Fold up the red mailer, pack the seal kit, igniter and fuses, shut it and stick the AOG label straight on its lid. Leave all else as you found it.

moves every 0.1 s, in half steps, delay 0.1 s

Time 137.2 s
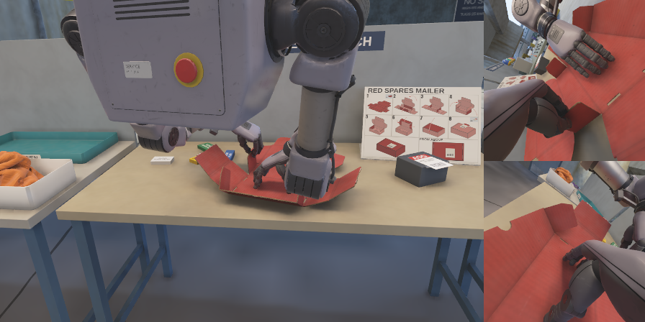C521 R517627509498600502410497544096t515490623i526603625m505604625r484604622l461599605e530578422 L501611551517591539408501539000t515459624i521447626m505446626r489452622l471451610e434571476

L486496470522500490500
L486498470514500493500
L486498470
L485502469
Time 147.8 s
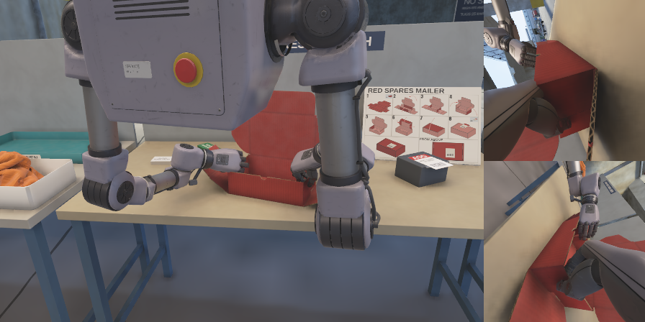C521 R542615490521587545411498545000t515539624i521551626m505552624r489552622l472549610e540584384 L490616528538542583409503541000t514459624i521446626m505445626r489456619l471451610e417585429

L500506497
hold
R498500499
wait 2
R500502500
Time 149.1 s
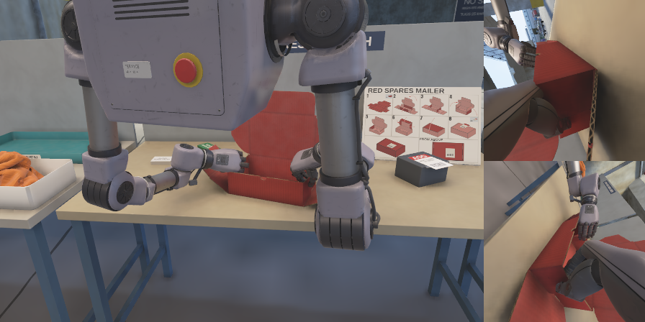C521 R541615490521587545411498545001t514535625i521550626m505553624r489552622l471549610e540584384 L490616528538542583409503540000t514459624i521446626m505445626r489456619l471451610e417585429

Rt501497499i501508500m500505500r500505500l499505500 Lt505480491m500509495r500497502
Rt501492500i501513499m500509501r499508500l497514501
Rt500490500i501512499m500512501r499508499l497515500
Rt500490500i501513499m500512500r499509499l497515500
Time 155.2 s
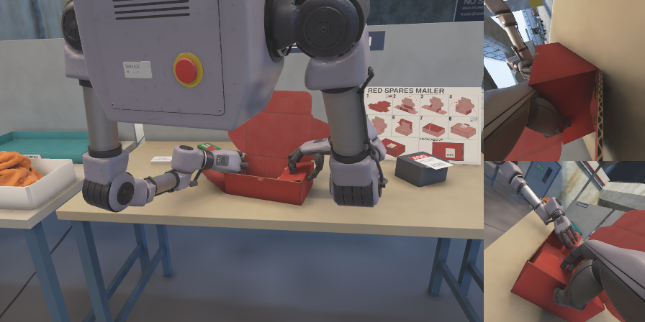C521 R540612499475596513414472543047t516521624i524582626m505585625r486587622l464586610e552578411 L490616528538539584409503540000t514457623i521446626m505446626r490457620l472452610e417585428

R497514500490500478500t499492500i500498500m500496500r500496500l500498500 Lt507468482m500516490r500497501
R501514498492500485500t500501500i500501500m500499500r500499500
R505512497493500489500t500507500i500500499r500498500l501497500
R503510497493500489500t501510499i500499500r500497500
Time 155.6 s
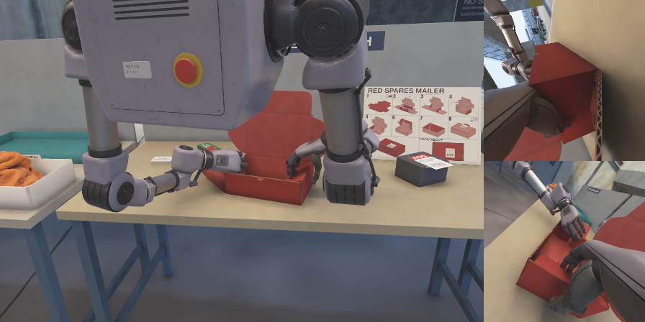C521 R540615499490599505411489544055t515514625i524583625m505584625r486583622l465582609e550578414 L490616528538539584409503540000t515457623i521446626m505446626r490457620l472452610e417585428

R501510498493500489500m500499500
R503510497495500490500t500506499i500496500m500497500r500499500l501497500
R505512497496500492500t500504500i500496500m500496500r500499500
R505512497t500503500l501497500
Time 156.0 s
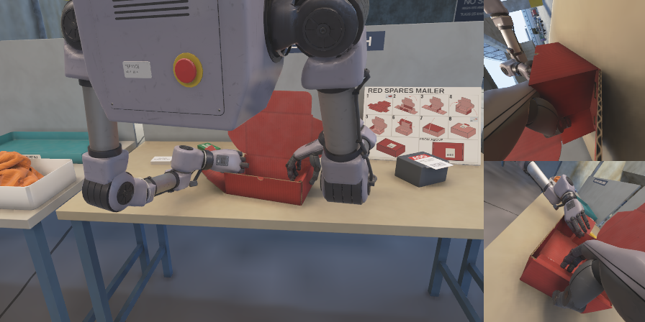C521 R541616499497600502411496545044t515523624i524580625m505582625r486580622l465578609e548578414 L490616528538539584409503540000t515457623i521446626m505446626r490457620l472452610e417585428

R505512497t500503500i500496500m500497500l501497500
R507510495498500499500t500503500i500496500m500497500r500499500
R507510495t500503500m500497500l500498500
R507510495500500497500t500503500i500496500m500497500l500498500
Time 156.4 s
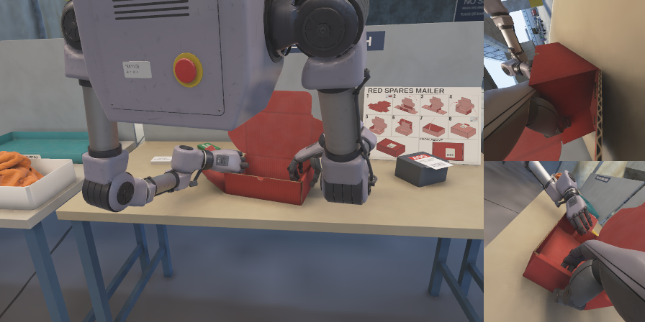C521 R542618499497600501411497545038t516525624i523578625m505580625r486580622l466575609e549578414 L490616528538539584409503540000t515457623i521446626m505446626r490457620l472452610e417585428

R507510495500500497500t500503500i500496500m500497500r500499500l501497500
R505508497498500496500i500496500m500497500 Lt506468483i498521490
R505506497t500503500i500496500m500497500l501497500
R504504495t500504499i500496499m500496499r500499500l500499500
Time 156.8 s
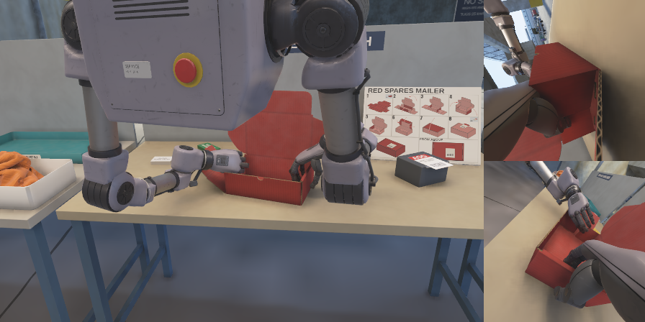C521 R543619498499600501411499545032t516529624i523575625m505577625r486579622l467573609e549578414 L490616528538539584409503540000t515457623i521446626m505446626r490457620l472452610e417585428

R507506495497500497500t500505499i500495500m500496500
R507506495t500505498i500495499m500496499r500499500
R508508496503500505500t500505499i500495500r500499500
R511512493507500514500t500505499i499493499m500496500r500498500
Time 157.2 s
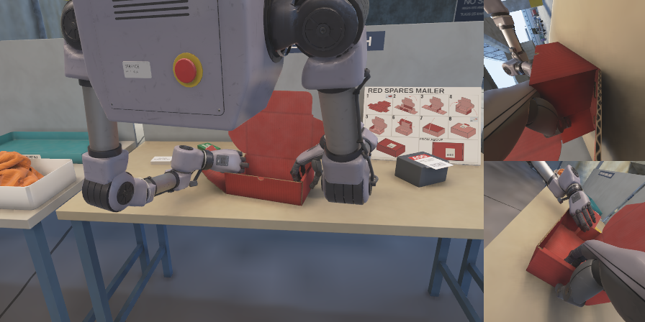C521 R544620498499600501410499544023t516535622i523572625m505574625r486578622l467572609e550578414 L490616528538539584409503540000t514457624i521446626m505446626r490456620l472452610e417585428

R511510493507502511500t500505499m500496500
R510508495t500504499i499493499r500498500
Rt501505498i499491498m500494499r500498500
R505508497498500499500t501505498r500498500
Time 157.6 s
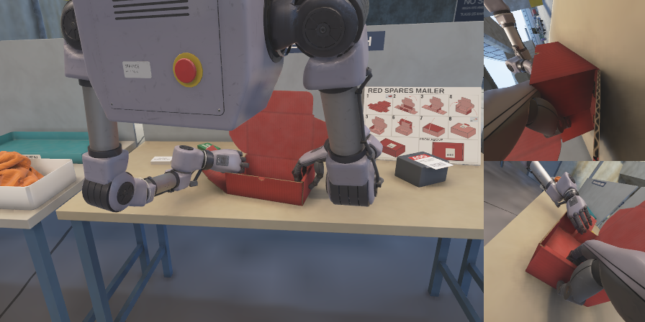C521 R544620498493600504411492545019t516539621i523572625m505573625r487576622l467573609e551578412 L490616528538539584408503540000t514458624i521446626m505446626r490456620l472452610e418585428

Rt501506498i499490498m500494499r500498500
Rt501507498m500494499r500497500l500499500
Rt501508497i499490498
Rt501509497i499489498m500494499
R507506495t501510497m500493499r500497499l500499500
R505504497t501511496i499488498l500498500
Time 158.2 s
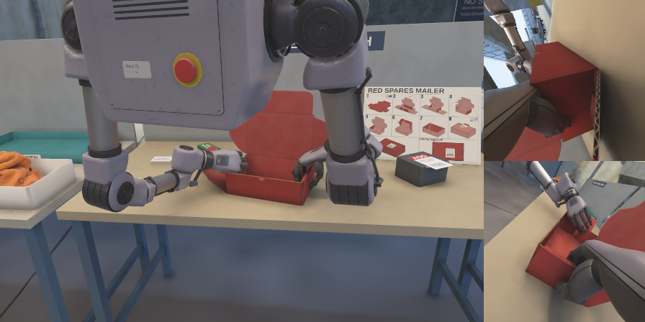C521 R544620498493600504411492544017t516540621i523571625m505573625r487574622l467573609e551578412 L490616528538539584408503540000t514458624i521446626m505446626r490456620l472452610e418585428

R505502497t501512495i499487497
R505502497m500492498
R505500497t502515494i499485497m500491498
R505498497t502516493i499485496
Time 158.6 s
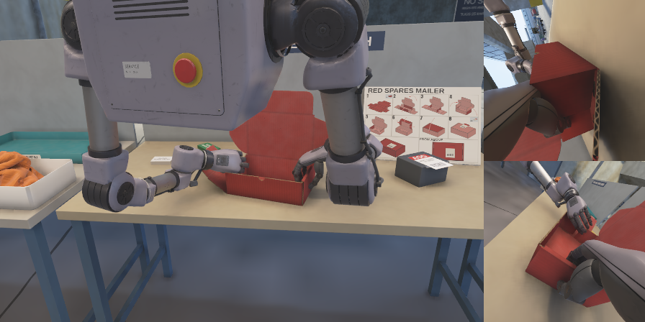C521 R544620497493600503411492544016t515540622i523570625m505572625r487573621l467572609e551578412 L490616528538539584408503540000t514458624i521446626m505446626r490456620l472452610e418585428

Rt502518492i499484496m500491497r500497500l500498500
R504500498t503519491m500490497l500498500
Rt503520491i499484496l500498500 Lt506468483m500517489r500499500
Rt503521490i499484495r500497500l500498500
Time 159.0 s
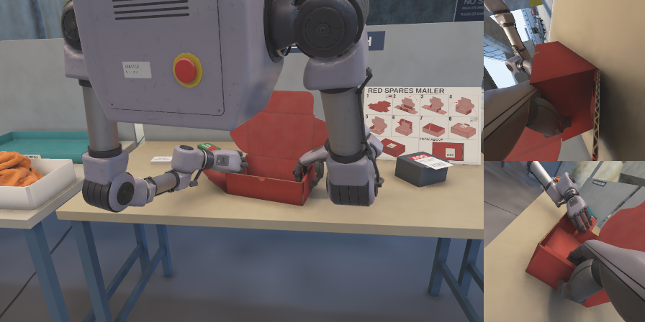C521 R545620497493600503411493545014t516540621i522569625m505570625r487572621l467571609e551578412 L490616528538539584408503540000t514458624i521446626m505446626r490456620l472452610e418585428

Rt503522489i499483495r500497499l500498500
Rt503523489i499483495m500490498r500496499l500498500
Rt504524488i499483495l499498500
Rt504525487i499483495m500491497l499497500
